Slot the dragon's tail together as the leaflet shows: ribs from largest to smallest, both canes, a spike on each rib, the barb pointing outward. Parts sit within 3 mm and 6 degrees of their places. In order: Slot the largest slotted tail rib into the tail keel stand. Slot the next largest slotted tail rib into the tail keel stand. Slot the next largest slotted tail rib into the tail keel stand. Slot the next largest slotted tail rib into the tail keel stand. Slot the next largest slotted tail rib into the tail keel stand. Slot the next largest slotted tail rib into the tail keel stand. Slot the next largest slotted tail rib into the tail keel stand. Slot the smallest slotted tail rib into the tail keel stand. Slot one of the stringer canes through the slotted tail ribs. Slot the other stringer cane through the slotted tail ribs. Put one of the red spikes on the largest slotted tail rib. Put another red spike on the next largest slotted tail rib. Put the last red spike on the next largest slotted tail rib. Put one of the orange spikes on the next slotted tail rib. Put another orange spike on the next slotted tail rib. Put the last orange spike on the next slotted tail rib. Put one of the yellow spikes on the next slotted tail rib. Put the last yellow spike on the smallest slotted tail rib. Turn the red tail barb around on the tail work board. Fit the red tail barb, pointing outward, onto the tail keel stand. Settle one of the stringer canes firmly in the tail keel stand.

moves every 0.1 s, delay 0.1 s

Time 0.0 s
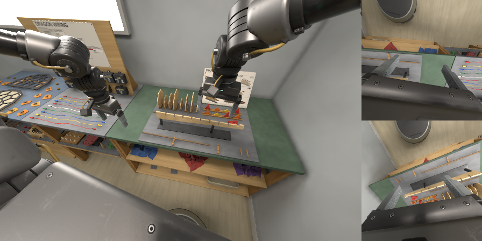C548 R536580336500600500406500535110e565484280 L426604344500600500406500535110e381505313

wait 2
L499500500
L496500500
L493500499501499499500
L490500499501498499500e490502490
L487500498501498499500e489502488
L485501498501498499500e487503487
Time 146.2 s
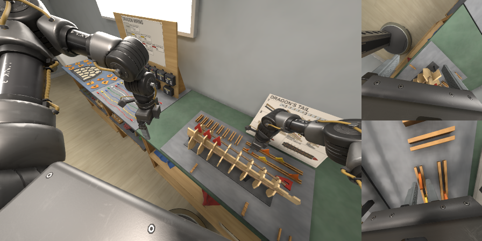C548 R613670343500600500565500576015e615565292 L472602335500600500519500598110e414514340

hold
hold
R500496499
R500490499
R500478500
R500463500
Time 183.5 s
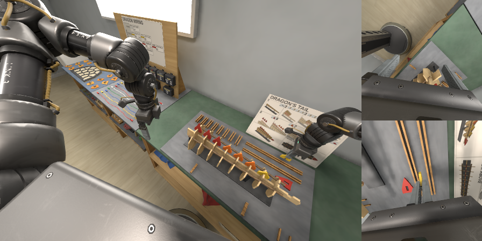C548 R646649322501600501565499576005e642552268 L472603335500600500519500598110e414514340

R461471464
R461472464
R462472464
R462472464e506477483
R462472464e502473488
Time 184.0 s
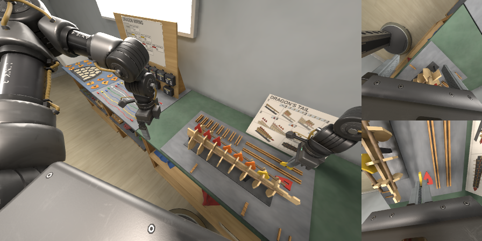C548 R627634305501600501564499576005e650543254 L472603335500600500519500598110e414514340

R461472464e500474491
R461472465e498473494
R467482470e495476499
R477497478
R487510488
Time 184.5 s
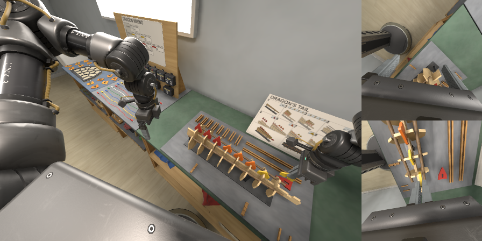C548 R610622289501600501564499576005e650530250 L472602335500600500519500598110e415513340

R495515495
R499513499
hold
hold
hold
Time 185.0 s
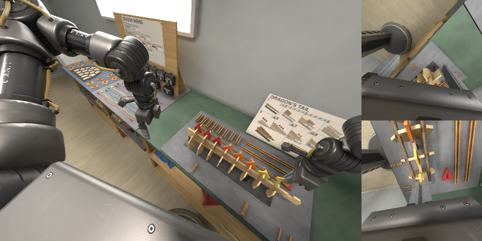C548 R608627287500600500565500576005e649532251 L472602335500600500519500598110e414513340

R500500499
hold
R501504500
R501509500
R500512500
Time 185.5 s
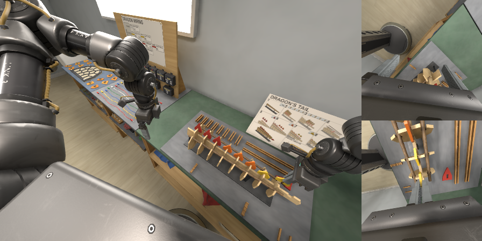C548 R608628287500600500565500576005e650532251 L472602335500600500519500598110e414513340

R500513500
R500512500
R500513499
R500513499
R500513499
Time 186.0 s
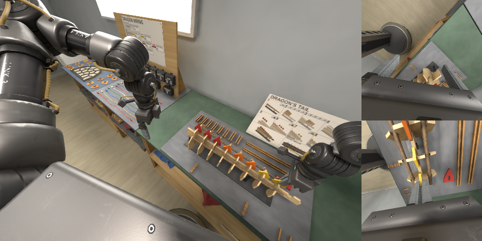C548 R608634287500600500565500576005e650537253 L472602335500600500519500598110e414513340

R500510500
hold
R500503500
hold
hold
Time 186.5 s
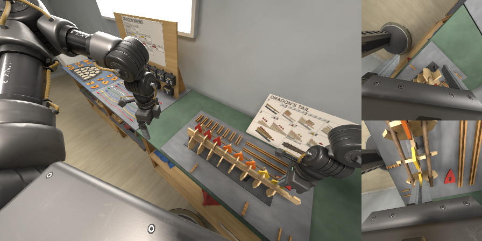C548 R608637287500600500565500576005e650539254 L472602335500600500519500598110e415513340

R501503500499500500519
hold
hold
hold
R500500499
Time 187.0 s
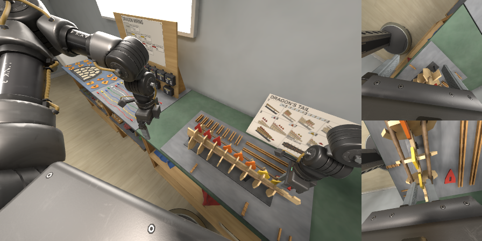C548 R608637287500600500565500576024e650540254 L472602335500600500519500598110e414513340

R500495499500502500500
R500489500500505500500
R504481502501512500500
R511479504500520500540e503484489
R526486510500528500540e506488484
